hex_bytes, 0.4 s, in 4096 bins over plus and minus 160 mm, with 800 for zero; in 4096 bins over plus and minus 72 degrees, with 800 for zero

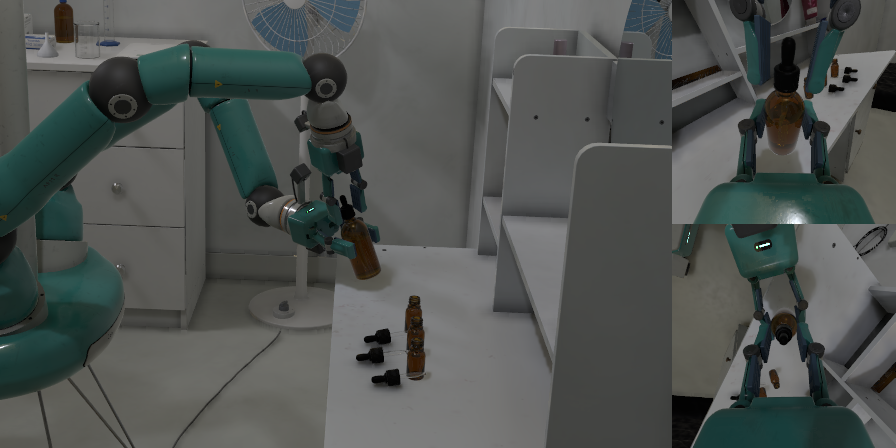R 36 546 1678, 19 94 28, 80 -32 50, 34. L 59 602 1678, 68 -1 -73, -70 28 -66, 43. Camera 685, 1 32 95, 100 -3 0

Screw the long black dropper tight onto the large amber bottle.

81680A80882F6AF6C4A5B800800800800800800A7F
